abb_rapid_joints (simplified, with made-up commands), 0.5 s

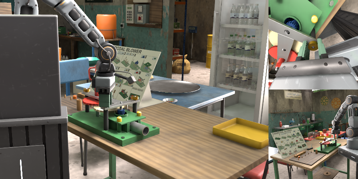R joints 84 -1 141 0 41 26, 88 -274 131, 0 0 -100, -94 35 0, 27. Torso joints 474. Base. Camera -1087 -109 474, 95 -22 -24, -22 -97 1
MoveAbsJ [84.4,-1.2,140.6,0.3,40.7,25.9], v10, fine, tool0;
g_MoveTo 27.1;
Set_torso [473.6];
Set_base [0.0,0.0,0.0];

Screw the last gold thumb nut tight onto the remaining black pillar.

MoveAbsJ [84.5,-0.9,140.4,0.6,41.1,87.2], v10, fine, tool0;
g_MoveTo 20.6;
Set_base [0.0,-0.1,0.0];
